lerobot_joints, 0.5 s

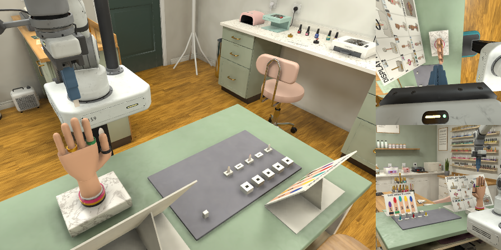R joints 18 4 112 0 65 73, 455 -125 1223, 0 0 -100, -100 1 0, 1. Torso joints 601. Base. Camera 975 -214 1478, -66 48 -58, 59 81 0
{"j1.pos": 17.8, "j2.pos": 3.6, "j3.pos": 111.5, "j4.pos": 0.1, "j5.pos": 64.8, "j6.pos": 72.8, "grip.pos": 0, "t1.pos": 601.4, "forward.pos": 0.0, "left.pos": 0.0, "turn_left.pos": 0.0}

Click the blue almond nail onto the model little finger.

{"j1.pos": 25.6, "j2.pos": 7.3, "j3.pos": 114.9, "j4.pos": -0.2, "j5.pos": 57.7, "j6.pos": 65.2, "grip.pos": 0, "t1.pos": 601.4, "forward.pos": 0.0, "left.pos": 0.0, "turn_left.pos": 0.0}
